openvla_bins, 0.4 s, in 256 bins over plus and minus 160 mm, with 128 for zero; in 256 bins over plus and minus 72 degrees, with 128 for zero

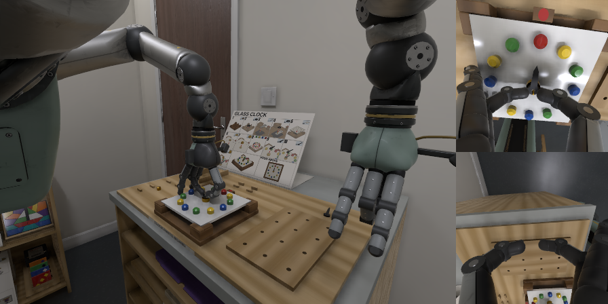R 230 105 346, -1 98 22, -70 15 -70, 18, tips 0 -19 129, 23 99 132, 0 17 130, -23 102 129. L -61 116 575, 0 98 22, 74 15 -66, 10, tips 0 16 129, 23 -84 143, 0 -12 130, -23 -78 145. Base. Camera 303, 0 -98 -22

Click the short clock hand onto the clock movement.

128 128 128 128 128 128 35 128 128 128 128 128 128 128 128 128 128 128 128 128 128 128 128 128 128 25 128 133 130 128 131 130 128 120 132 128 128 128 128 128 128
